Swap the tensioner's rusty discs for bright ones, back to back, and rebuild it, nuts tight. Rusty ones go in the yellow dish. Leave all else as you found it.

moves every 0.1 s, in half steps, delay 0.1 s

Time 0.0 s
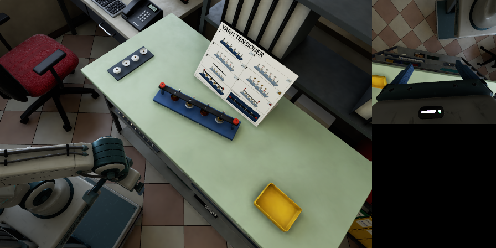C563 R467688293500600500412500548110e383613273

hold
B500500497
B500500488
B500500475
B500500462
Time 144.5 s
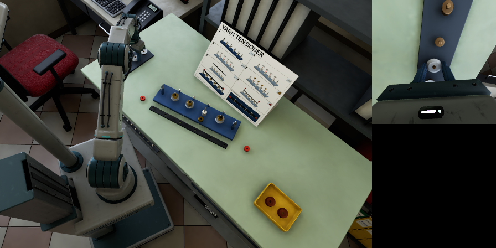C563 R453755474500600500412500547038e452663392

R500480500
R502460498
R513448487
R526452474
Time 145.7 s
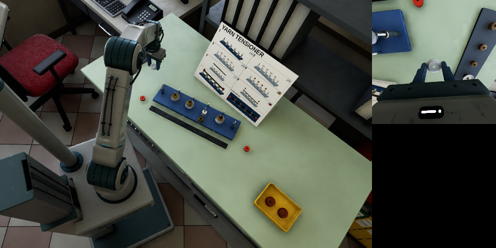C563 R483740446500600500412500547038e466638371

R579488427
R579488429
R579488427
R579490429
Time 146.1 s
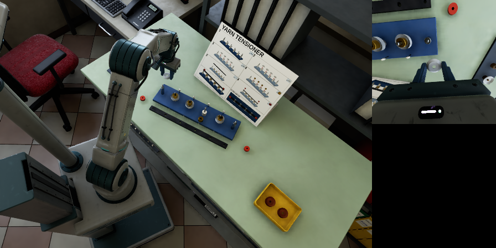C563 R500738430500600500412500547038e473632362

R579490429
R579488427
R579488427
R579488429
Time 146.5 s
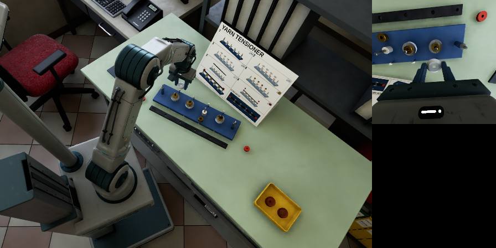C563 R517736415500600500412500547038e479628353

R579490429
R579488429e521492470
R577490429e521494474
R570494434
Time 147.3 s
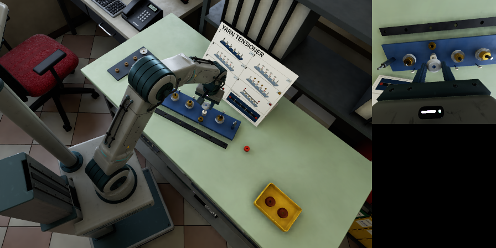C563 R541738392500600500412500547038e489628345

R500514500
hold
hold
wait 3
R498500498
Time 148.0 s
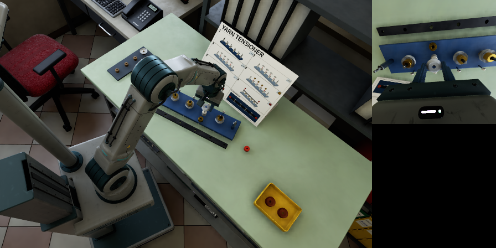C563 R541740392500600500412500547038e489629345

R498504498
R498508500
R500512500
R500512500
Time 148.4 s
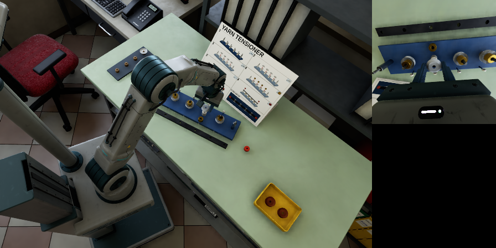C563 R541742392500600500412500547038e490629346

R500510500
R500510500
R500510500
R500510498
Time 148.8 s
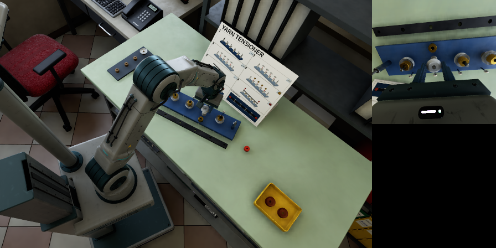C563 R541744392500600500412500547038e491630346

R500510498
R500510500
R500510500
R500510500
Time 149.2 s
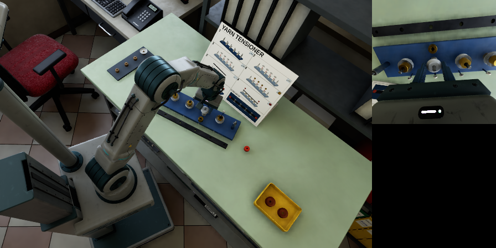C563 R541746392500600500412500547038e491631347

R500510500
R500512500
R500512500
R500510500
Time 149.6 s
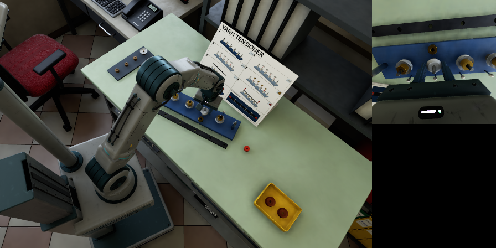C563 R541748392500600500412500547038e492632348

R500510500
R500510498500500500514
hold
hold
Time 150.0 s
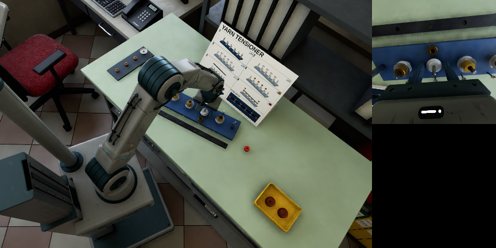C563 R541750392500600500412500547052e493632349

hold
hold
R500500500
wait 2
R500486500
R500468502
R496444504
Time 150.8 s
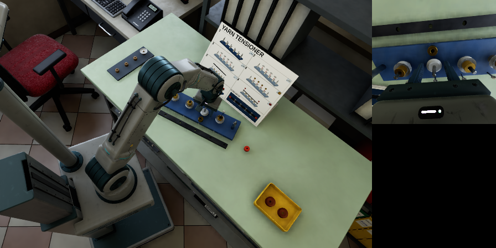C563 R541748392500600500412500547052e492631348

R489434511
R473448532
R455474556
R439494575500500502500
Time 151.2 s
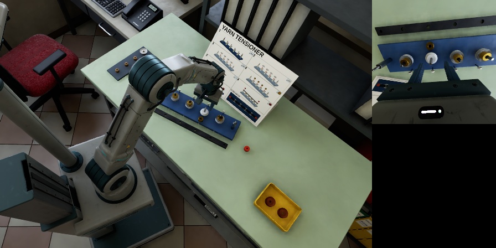C563 R537737397501600500412500547052e486628347

R430500582
R428502584
R426504586
R426504586
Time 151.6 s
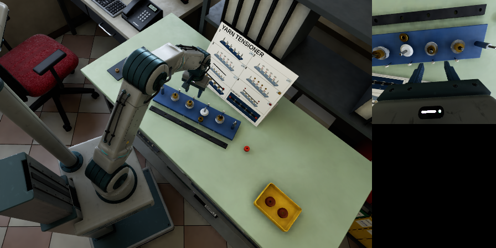C563 R523737414500600500412500547052e481630355

R428504584
R428504584
R428504584
R428504586
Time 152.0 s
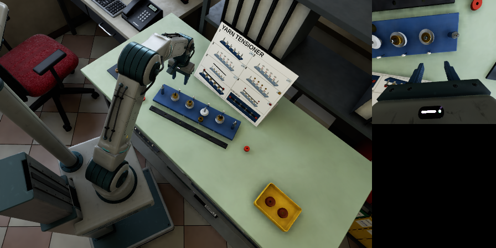C563 R507738432500600500412500547052e476635365

R428504586
R426504586
R426504584
R428504584
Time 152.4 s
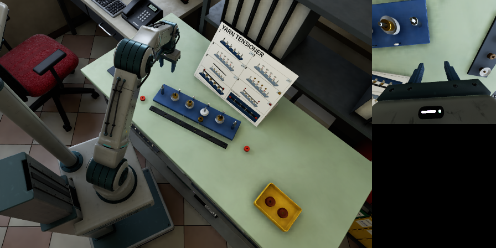C563 R492739451500600500412500547052e470643376

R430504584
R428504586
R428504584
R430506582
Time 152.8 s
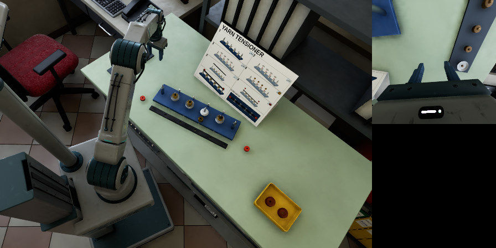C563 R476739469500600500412500547052e463657388

R434508578
R450522558
R469536535
R488532517
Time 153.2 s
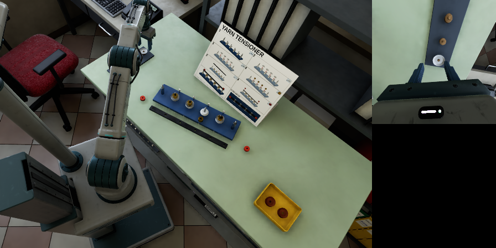C563 R464743483500600499412500547052e457675397

R497520506
hold
hold
hold
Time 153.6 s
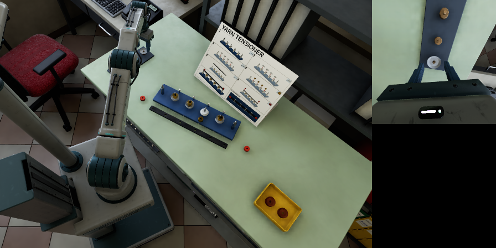C563 R463747484500600500412500547052e457677398

hold
R500512500
R500522500
R500528500
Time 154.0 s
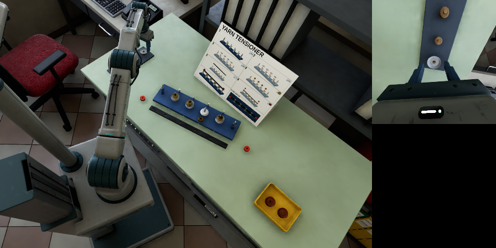C563 R463749485500600500412500547052e457678398

R500524500
R500516498
hold
hold
